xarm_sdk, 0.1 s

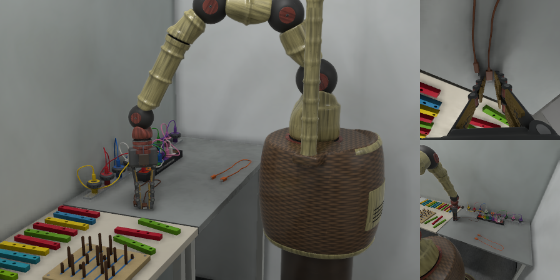R 483 319 24, -11 12 -99, -74 -67 0, 23. Base. Camera -613 1675 734, 51 -82 -28, -85 -53 0
arm.set_servo_cartesian([482.6, 319.0, 23.7, -179.9, 9.5, -48.0])
arm.set_gripper_position(147)
base.move(0.0, 0.0, 0.0)

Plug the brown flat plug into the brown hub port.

arm.set_servo_cartesian([491.4, 309.4, 23.9, -179.9, 9.4, -47.9])
base.move(0.0, 0.2, 0.0)
